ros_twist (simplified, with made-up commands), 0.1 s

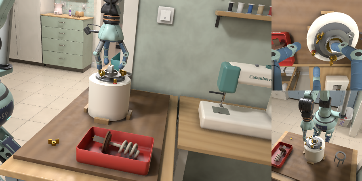R 498 26 248, 1 0 -100, 48 88 1, 74, tips 0 -47 147, 38 22 147, -38 22 147. Base. Camera 760 -838 494, -16 92 -36, 97 21 10

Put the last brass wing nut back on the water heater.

twist: {linear: {x: -0.105, y: -0.210, z: -0.012}, angular: {x: 0.00, y: 0.00, z: 0.00}}
gripper: {position: 0.053}
thumb: {thumb_x: 0.000, thumb_y: 0.047, thumb_z: 0.000}
index: {index_x: -0.030, index_y: -0.017, index_z: 0.000}
middle: {middle_x: 0.034, middle_y: -0.017, middle_z: 0.000}
cmd_vel: {linear: {x: 0.000, y: 0.000}, angular: {z: 0.00}}
